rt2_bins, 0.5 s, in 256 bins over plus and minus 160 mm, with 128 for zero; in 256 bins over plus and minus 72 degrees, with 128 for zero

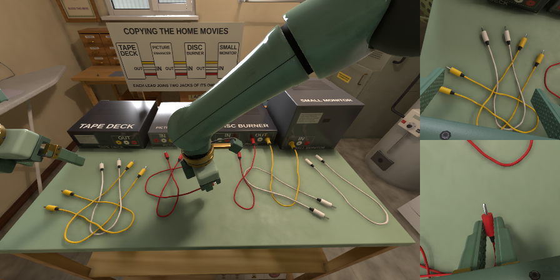R 431 7 68, 6 -13 -99, -93 -37 0, 12. L 426 366 171, 43 -1 -90, -1 -100 1, 110. Base. Head 0 41. Camera 177 0 454, 75 0 -66, 0 -100 0

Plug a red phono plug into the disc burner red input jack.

0 194 100 130 127 128 182 255 128 128 128 128 128 128 0 128 128 128 128 128
